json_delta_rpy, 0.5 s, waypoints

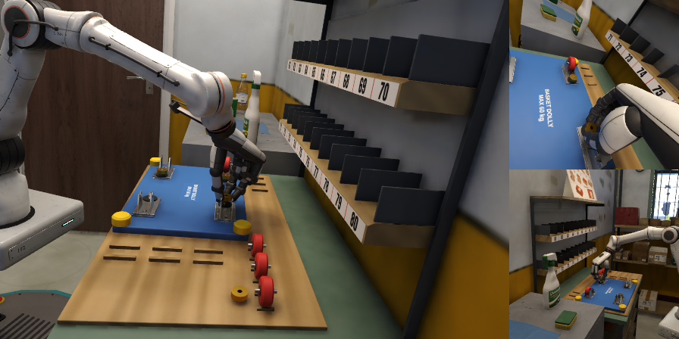R 648 131 70, -7 0 -100, 43 90 -3, 19, tips 21 46 176, 34 85 178, 9 87 178, -15 61 80, -31 60 72. Base. Camera 888 -692 423, -20 93 -31, 96 24 12

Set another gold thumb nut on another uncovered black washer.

{"arm": {"position": {"x": 0.0, "y": 0.2, "z": -5.1}, "rotation": {"roll": 0.0, "pitch": -0.2, "yaw": -4.5}, "grip": 0.03, "thumb": {"thumb_x": 2.3, "thumb_y": 20.9, "thumb_z": -6.6}, "index": {"index_x": -2.0, "index_y": -10.6, "index_z": -3.8}, "middle": {"middle_x": -0.7, "middle_y": -10.3, "middle_z": -4.1}, "ring": {"ring_x": 0.1, "ring_y": -0.2, "ring_z": 0.1}, "little": {"little_x": 0.6, "little_y": -0.1, "little_z": 0.0}}}
